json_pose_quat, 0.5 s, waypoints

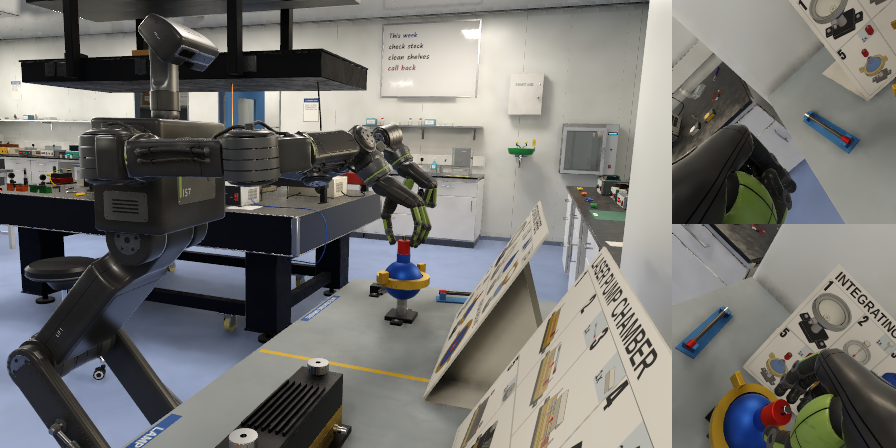R 570 35 173, 1 0 -100, 100 8 1, 33, tips 16 24 124, 22 72 126, 4 72 126, -13 67 122, -28 69 109. L 566 301 190, -1 0 -100, -98 18 1, 0, tips 21 -44 80, 17 -48 125, 6 -44 75, -10 -40 67, -22 -39 60. Base. Camera 735 -1071 379, -27 95 -16, 96 28 2
{"right": {"position": [0.570, 0.035, 0.173], "rotation": [0.001, 0.677, 0.736, 0.003], "gripper": 0.033, "thumb": [0.016, 0.024, 0.124], "index": [0.022, 0.072, 0.126], "middle": [0.004, 0.072, 0.126], "ring": [-0.013, 0.067, 0.122], "little": [-0.028, 0.069, 0.109]}, "left": {"position": [0.566, 0.301, 0.190], "rotation": [0.006, 0.640, -0.769, -0.002], "gripper": 0.000, "thumb": [0.021, -0.044, 0.080], "index": [0.017, -0.048, 0.125], "middle": [0.006, -0.044, 0.075], "ring": [-0.010, -0.040, 0.067], "little": [-0.022, -0.039, 0.060]}, "base": [0.000, 0.000, 0.000]}

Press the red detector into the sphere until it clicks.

{"right": {"position": [0.569, 0.034, 0.198], "rotation": [0.000, 0.680, 0.733, 0.004], "gripper": 0.067, "thumb": [0.015, 0.004, 0.124], "index": [0.021, 0.090, 0.125], "middle": [0.004, 0.088, 0.125], "ring": [-0.013, 0.088, 0.122], "little": [-0.027, 0.090, 0.109]}, "left": {"position": [0.566, 0.301, 0.191], "rotation": [0.006, 0.639, -0.769, -0.001], "thumb": [0.021, -0.044, 0.081]}, "base": [0.000, 0.000, -0.001]}
